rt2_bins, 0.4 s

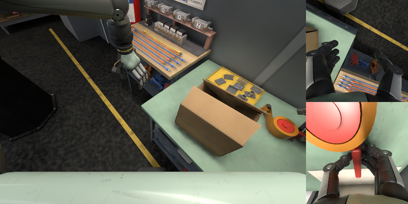R 328 -743 38, -13 -12 -98, 66 -75 1, 16, tips 0 -18 144, 23 16 146, 0 16 146, -23 15 146. L 543 94 208, -6 -5 -100, 47 88 -7, 92, tips 0 56 145, 23 -54 147, 0 -54 147, -23 -54 147. Base. Head 0 55. Camera 126 -3 623, 57 0 -82, 0 -100 0

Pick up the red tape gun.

0 132 124 135 123 134 143 254 128 128 128 128 128 128 128 128 128 128 128 128 128 128 128 128 128 128 66 128 128 128 128 128 128 128 128 128 128 128 128 128 128 128 128 128
